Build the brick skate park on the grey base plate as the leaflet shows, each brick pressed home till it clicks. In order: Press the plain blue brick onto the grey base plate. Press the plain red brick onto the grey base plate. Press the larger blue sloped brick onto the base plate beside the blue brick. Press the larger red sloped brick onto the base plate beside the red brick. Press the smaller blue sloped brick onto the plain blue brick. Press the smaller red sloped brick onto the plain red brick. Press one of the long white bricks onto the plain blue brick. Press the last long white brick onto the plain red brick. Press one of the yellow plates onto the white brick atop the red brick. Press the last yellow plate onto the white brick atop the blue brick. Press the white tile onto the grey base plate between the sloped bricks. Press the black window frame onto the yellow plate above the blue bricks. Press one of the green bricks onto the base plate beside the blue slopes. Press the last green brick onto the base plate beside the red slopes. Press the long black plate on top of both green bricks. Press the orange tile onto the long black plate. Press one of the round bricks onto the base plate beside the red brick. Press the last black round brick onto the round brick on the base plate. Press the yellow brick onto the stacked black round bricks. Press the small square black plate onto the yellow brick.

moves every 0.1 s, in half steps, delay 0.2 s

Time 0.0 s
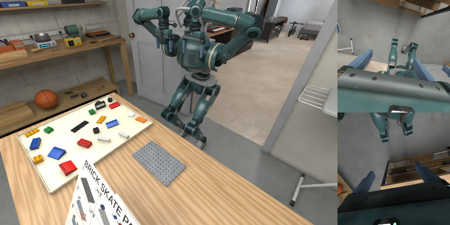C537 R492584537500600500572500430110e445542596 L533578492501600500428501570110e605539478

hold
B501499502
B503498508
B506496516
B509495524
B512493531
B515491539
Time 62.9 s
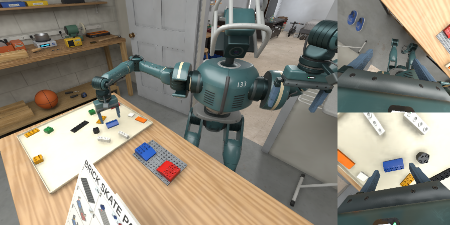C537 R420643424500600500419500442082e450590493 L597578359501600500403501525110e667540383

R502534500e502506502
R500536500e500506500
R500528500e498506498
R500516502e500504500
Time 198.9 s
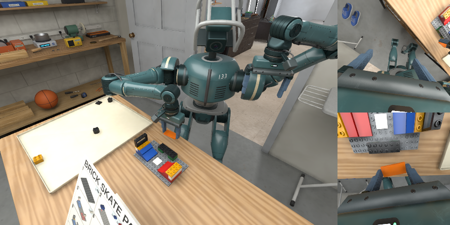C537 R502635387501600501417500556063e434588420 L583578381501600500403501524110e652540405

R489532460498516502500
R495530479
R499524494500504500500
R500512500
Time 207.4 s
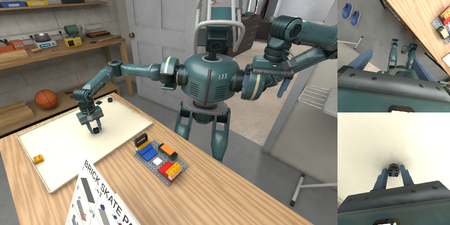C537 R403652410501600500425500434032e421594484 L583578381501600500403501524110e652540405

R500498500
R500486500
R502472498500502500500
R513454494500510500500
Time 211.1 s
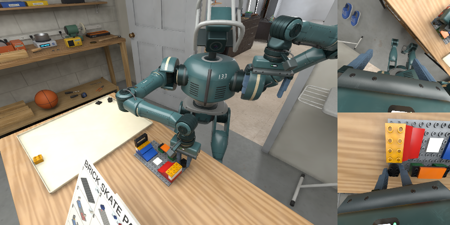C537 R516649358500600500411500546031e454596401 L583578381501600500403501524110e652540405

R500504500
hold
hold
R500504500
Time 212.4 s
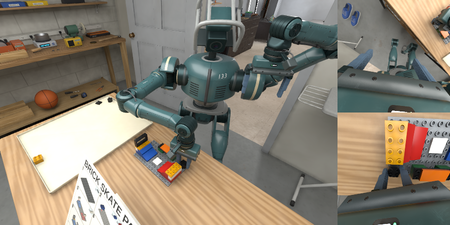C537 R516651358500600499411501546032e454598401 L583578381501600500403501524110e652540405

hold
hold
R502514500500500498510
R502504500
R500500502
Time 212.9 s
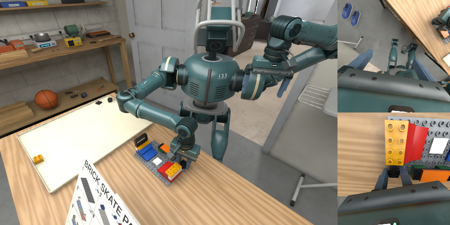C537 R516652358500600499411500546031e454598401 L583578381501600500403501524110e652540405

R498494502500500498512
R498472500500500500500
R494452503
R471446525498502500497
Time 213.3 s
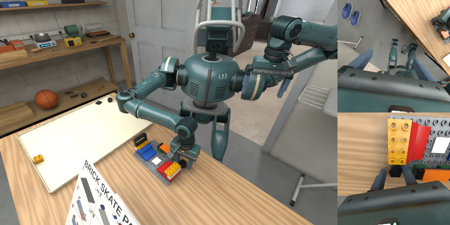C537 R516652358500600500411500546050e453598401 L583578381501600500403501524110e652540405

R441454551
R419466573500502500500
R407478583502504500500
R404484589502504500500
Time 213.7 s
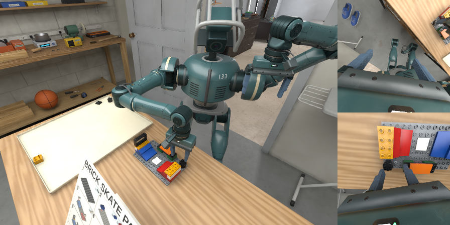C537 R510641364500600499412501547050e447593406 L583578381501600500403501524110e652540405

R404488593502504500500
R404490595
R404494595502502500500
R406496595502504500500
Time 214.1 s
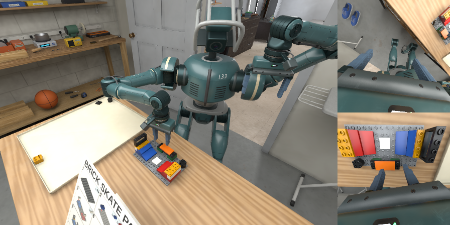C537 R489637382500600499413501549050e429593427 L583578381501600500403501524110e652540405

R408496595
R407496597502504500500
R407498599
R409500602502504500500
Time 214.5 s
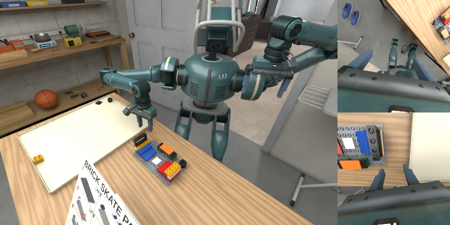C537 R469636402500600499414501551050e419593458 L583578381501600500403501524110e652540405

R409500602e539504658
R411500600502504500500e553508644
R413502602e566510631
R415502602500504500500e575510612
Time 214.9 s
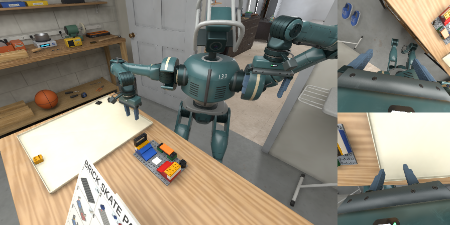C537 R449636423500600499415501553050e423594493 L583578381501600500403501524110e652540405

R415504604e576496600
R415504602502504500500e576486584
R415504604e567488563
R417506605502502500500e558500550
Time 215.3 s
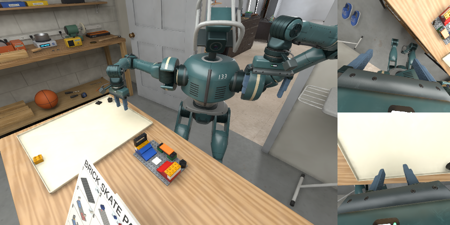C537 R431636444501600499417501556050e439595519 L583578381501600500403501524110e652540405

R421508605500504500500e550506538
R423510601e539504527
R430512592502502502500e526502519
R442514579502502502500
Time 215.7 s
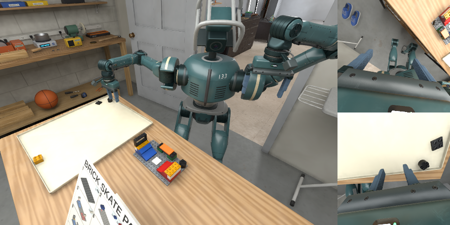C537 R413637467501600500418501558050e452594530 L583578381501600500403501524110e652540405

R454516563500502500500
R471522537
R486524514
R496516503
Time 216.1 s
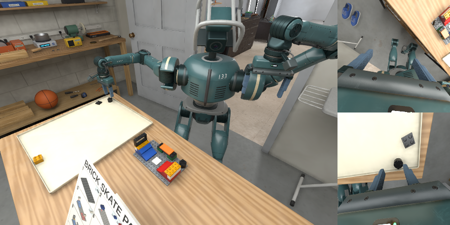C537 R400640484501600499419501559050e457595533 L583578381501600500403501524110e652540405

hold
hold
hold
R502508496
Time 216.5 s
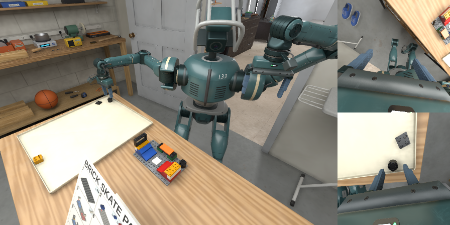C537 R398644486501600500419501559050e457595533 L583578381501600500403501524110e652540405

R505520495
R502530496e504514502
R500534500
R500526500
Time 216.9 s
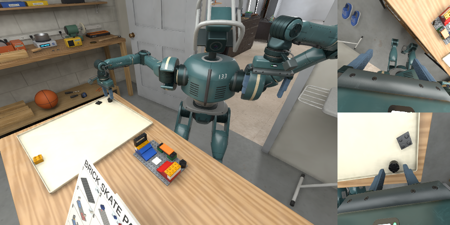C537 R399646485500600500419500559050e457595533 L583578381501600500403501524110e652540405

R500514500
R500506500
hold
hold
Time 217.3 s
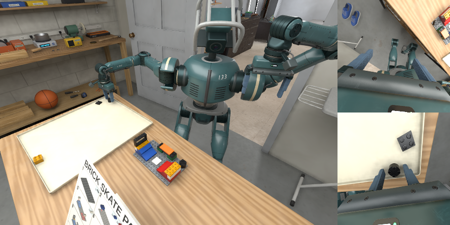C537 R399651485500600500419501559050e457597533 L583578381501600500403501524110e652541405

R500500500500502500460
R500500500500502500460
R500500500500500500460
R500500500500500500463
hold
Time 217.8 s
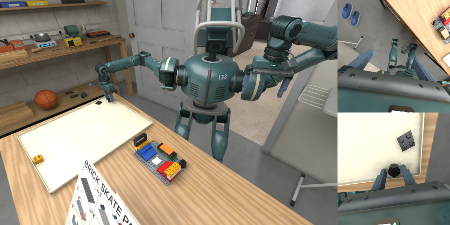C537 R399651485500600500420501560037e457597533 L583578381501600500403501524110e652541405

hold
R500498500
R502486498
R507474491
R522474470500502500500
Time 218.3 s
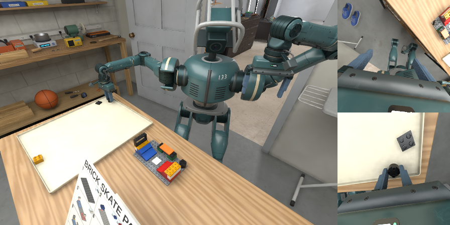C537 R399651485500600500420501560031e457597533 L583578381501600500403501524110e652541405

R537478446500506500500e493498495
R554480424500510500500e481502488
R566482407500512500500e472498482
R577484397500514500500e463500475
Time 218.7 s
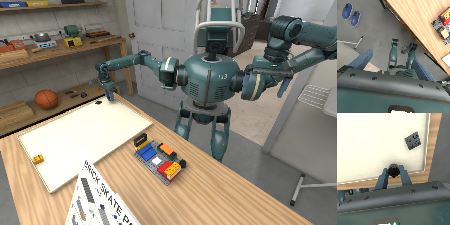C537 R403646479500600500421500562031e456596533 L583578381501600500403501524110e652540405

R579486395500514500500e450496464
R579488395500514500500e439494452
R581490395500514498500e431496441
R583490395498514498500e427498424
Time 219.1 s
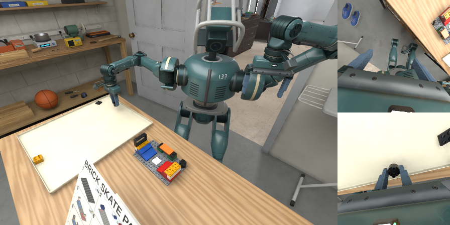C537 R419642458499600500428500569031e449595527 L583578381501600500403501524110e652540405

R585490396498514500500e421498406
R585492398498514500500
R587492396500516500500
R587494398500516500500
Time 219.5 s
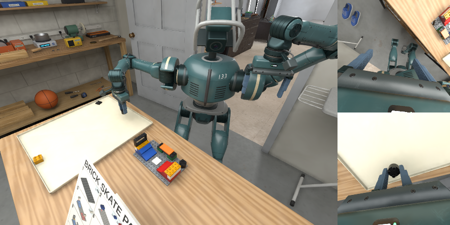C537 R437640436500600500435500576031e433595511 L583578381501600500403501524110e652540405

R591494398498514500500
R591494398498514500500
R591494398498516500500
R591496402500516500500e512494340 Le500500500
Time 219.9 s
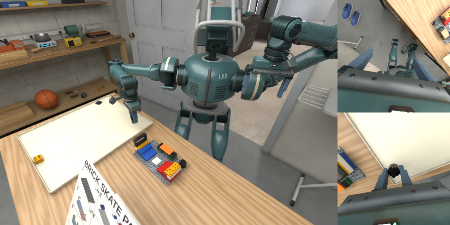C537 R456639415500600500443500582031e420594480 L583578381501600500403501524110e652540405

R592498405500514500500e529492344
R595496403498514500500e542490356
R597498403498514498500
R596500405498514500500
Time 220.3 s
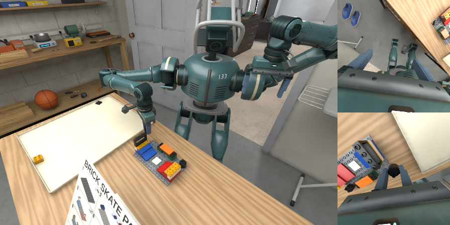C537 R476638394499600501452499588031e422593445 L583578381501600500403501524110e652540405

R596502407498514500500
R594504411498514500500
R589506416498514500500
R575510429498512500500
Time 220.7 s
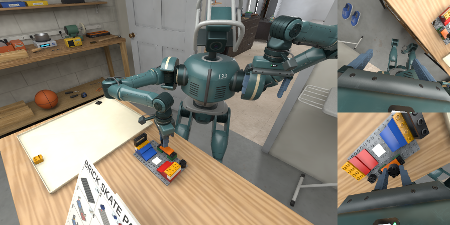C537 R497638375500600501462499592031e436592417 L583578381501600500403501524110e652540405

R557512445498508500500
R532518466
R512522485500502498500
R502516496
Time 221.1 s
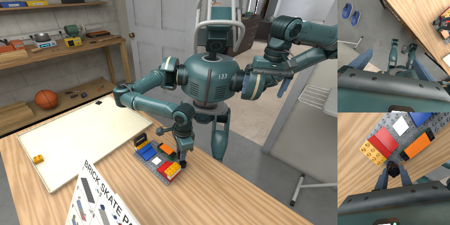C537 R514639360499600500470499595031e452592402 L583578381501600500403501524110e652540405

hold
hold
R498500500
hold
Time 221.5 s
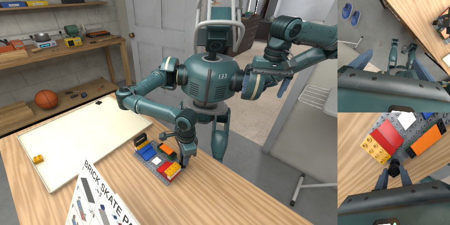C537 R516642358500600500470500596031e454594401 L583578381501600500403501524110e652540405

hold
R496506503
R493510505498500500500
R494510503
R498508502
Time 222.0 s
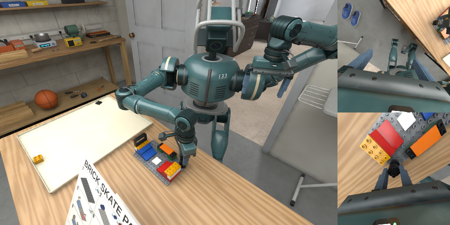C537 R515643358500600500470500596031e454594401 L583578381501600500403501524110e652540405

R500506500
R500506500
hold
hold
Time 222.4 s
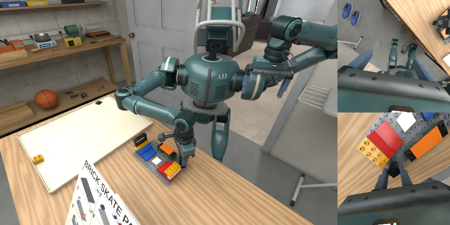C537 R515645358501600500470501596031e452595402 L583578381501600500403501524110e652540405

R502502500
R502500500
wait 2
R500500500
R500502500
hold
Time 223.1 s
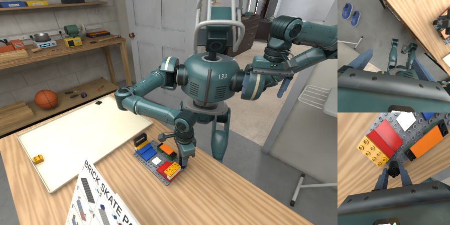C537 R515645359500600500470501596031e453595402 L583578381501600500403501524110e652540405

hold
R500502500
R500508500
R500514500
R500518500
R500522500
R500524500
R500530500
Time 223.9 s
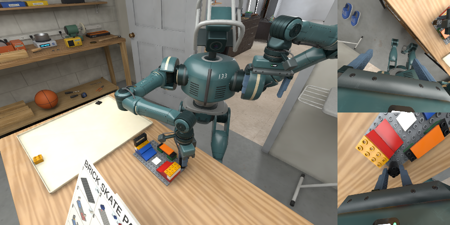C537 R515646359501600499471501596031e452596402 L583578381501600500403501524110e652540405

R500532500
R500530500
R500526500
hold
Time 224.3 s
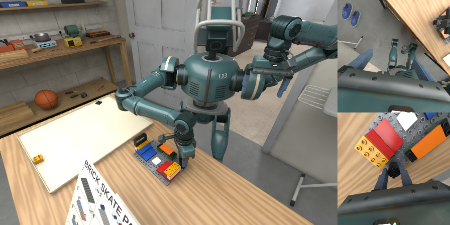C537 R515647359501600499470501595032e453596402 L583578381501600500403501524110e652540405

hold
R500514500502500500510
R500504500
R500500500
R500488500500500500514
